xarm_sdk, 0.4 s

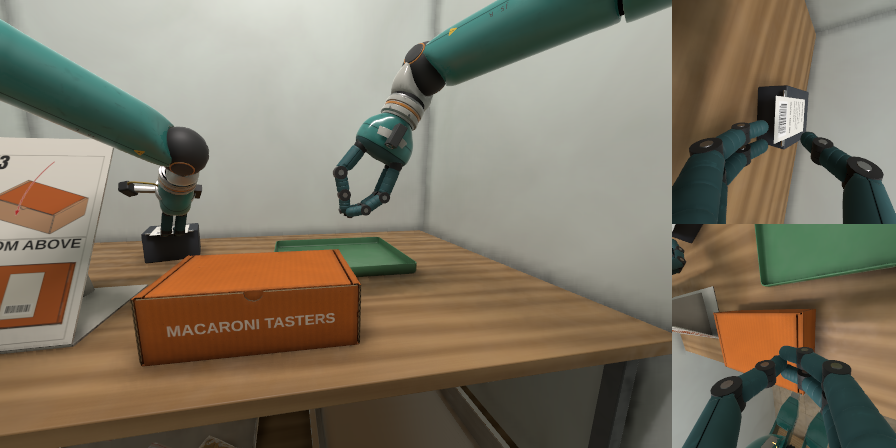R 610 -14 161, -9 49 -87, 15 -86 -49, 0, tips 0 -5 145, 12 3 146, -12 3 146. L 768 370 120, 64 55 -54, 49 24 84, 35, tips 0 27 146, 12 -25 147, -12 -25 147. Base. Head 1 10. Camera 194 1 208, 98 1 -18, 1 -100 0
right.set_servo_cartesian([610.0, -14.3, 161.2, -150.4, 0.2, 10.2])
right.set_gripper_position(0)
right.move_thumb(0.0, -5.4, 144.7)
right.move_index(11.5, 3.2, 146.0)
right.move_middle(-11.5, 3.5, 145.6)
left.set_servo_cartesian([767.5, 370.1, 119.9, 122.7, -6.4, 126.2])
left.set_gripper_position(235)
left.move_thumb(0.0, 26.9, 145.6)
left.move_index(11.5, -25.2, 146.9)
left.move_middle(-11.5, -25.1, 146.8)
base.move(0.0, 0.0, 0.0)
head.move(0.7, 10.2)

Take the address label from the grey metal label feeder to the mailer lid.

right.set_servo_cartesian([610.2, -14.3, 161.3, -150.4, 0.1, 10.2])
right.move_thumb(0.0, -3.9, 144.3)
right.move_index(11.5, 1.9, 145.7)
right.move_middle(-11.5, 2.7, 145.4)
left.set_servo_cartesian([784.1, 385.1, 100.1, 122.7, -6.4, 126.8])
left.set_gripper_position(176)
left.move_thumb(0.0, 21.9, 145.6)
left.move_index(11.5, -19.7, 146.9)
left.move_middle(-11.5, -20.1, 146.8)
base.move(0.0, 0.1, 0.0)
